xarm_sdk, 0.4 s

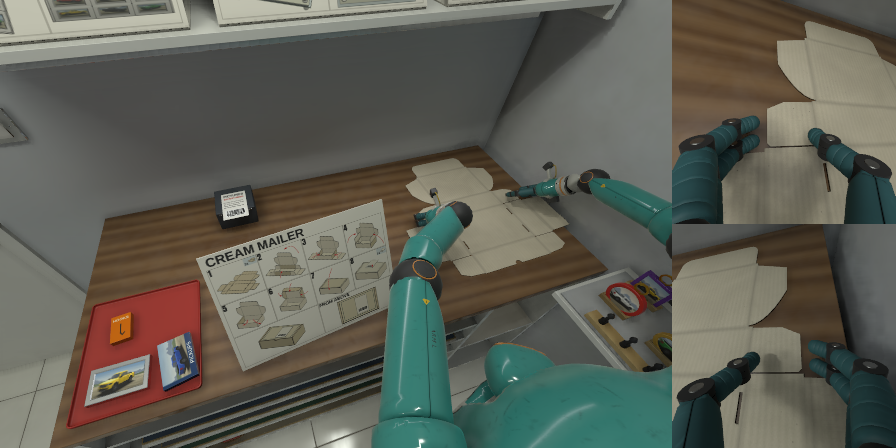R 663 -537 869, 66 17 -74, 7 -98 -16, 53, tips 0 -35 145, 12 34 147, -12 36 147. L 655 -188 871, 64 -23 -73, -8 -97 24, 53, tips 0 35 145, 12 -34 147, -12 -35 147. Base. Camera 105 315 1605, 62 -20 -76, -30 -96 1
right.set_servo_cartesian([662.8, -537.2, 868.9, -167.6, -41.2, -4.2])
right.set_gripper_position(359)
right.move_thumb(0.0, -35.3, 145.4)
right.move_index(11.5, 34.1, 146.7)
right.move_middle(-11.5, 36.0, 146.8)
left.set_servo_cartesian([654.9, -187.9, 871.0, 162.1, -39.6, 7.1])
left.set_gripper_position(355)
left.move_thumb(0.0, 35.2, 145.1)
left.move_index(11.5, -34.5, 146.7)
left.move_middle(-11.5, -34.8, 146.8)
base.move(0.0, 0.0, 0.0)

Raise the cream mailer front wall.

right.set_servo_cartesian([646.2, -519.1, 865.0, -166.5, -40.2, -3.9])
right.set_gripper_position(358)
right.move_thumb(0.0, -35.5, 146.0)
right.move_index(11.5, 34.3, 147.0)
right.move_middle(-11.5, 35.1, 146.8)
left.set_servo_cartesian([635.4, -189.7, 869.5, 161.8, -39.1, 8.0])
left.set_gripper_position(357)
left.move_thumb(0.0, 35.4, 145.1)
left.move_index(11.5, -34.0, 146.1)
left.move_middle(-11.5, -35.1, 147.0)
base.move(-0.2, 0.1, 0.0)
